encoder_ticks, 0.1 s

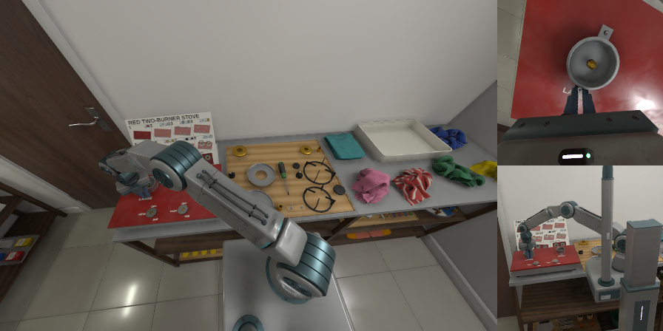R joints -54 62 10 58 -10 61 34, 410 577 91, -1 1 -100, 49 -87 -1, 8. Torso joints 553. Base. Camera -1 144 759, 63 -6 -78, -9 -100 0
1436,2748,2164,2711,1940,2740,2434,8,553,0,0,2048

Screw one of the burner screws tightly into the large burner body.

1402,2748,2097,2705,2006,2737,2716,0,553,0,0,2048
